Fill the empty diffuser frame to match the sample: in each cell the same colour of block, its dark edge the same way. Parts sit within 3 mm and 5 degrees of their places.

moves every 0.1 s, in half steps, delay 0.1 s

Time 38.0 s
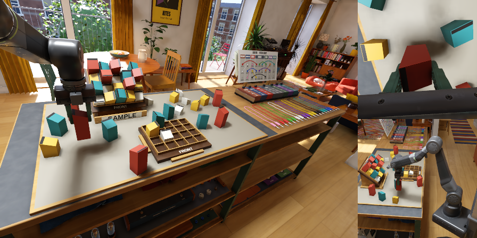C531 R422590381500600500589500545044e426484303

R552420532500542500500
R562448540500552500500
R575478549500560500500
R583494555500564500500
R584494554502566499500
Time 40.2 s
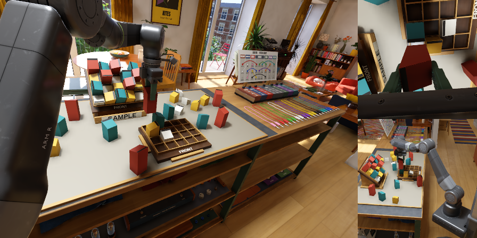C531 R476578417500600500550500413044e449502330

hold
R497514497500502500500
R495530497
R495548497
R498560499
R499566498
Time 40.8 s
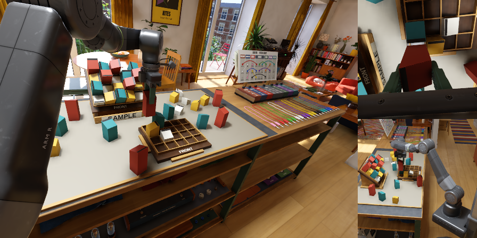C531 R475584417500600500549500413044e449503331

R501564498
R501550496
R499534498
R499524498
R499522498
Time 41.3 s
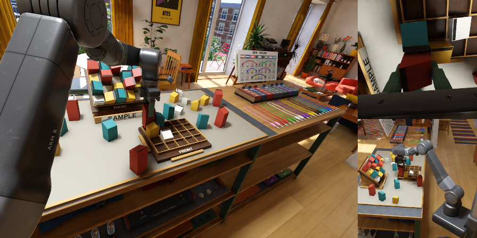C531 R475598417500600500549500413044e449506335

R499522498
R498524499
R498516499
hold
hold
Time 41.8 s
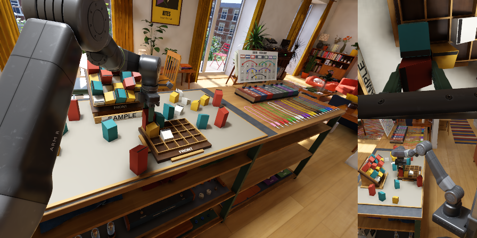C531 R476604417500600499549499413044e449508337

R498502499500500500510
hold
hold
hold
R501488496
R501470496
